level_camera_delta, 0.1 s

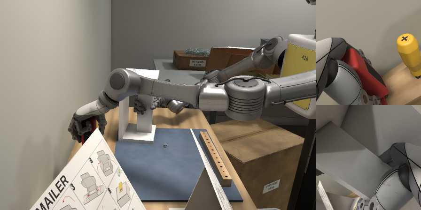R -27 433 1132, 9 1 -100, -100 -3 -9, 20, tips 15 25 131, 23 67 131, 6 55 131, -11 64 130. L -200 441 848, -2 100 6, 100 2 1, 40, tips 14 -22 134, 26 -78 135, 7 -78 135, -11 -46 60. Base. Camera 590, 2 35 94, 100 -6 0

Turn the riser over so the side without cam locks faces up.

R500499500501500501486t493542484i499487497m500493498r500498500 L500498500500500500502t500502499i500498500m500498500r500500500 B500500500
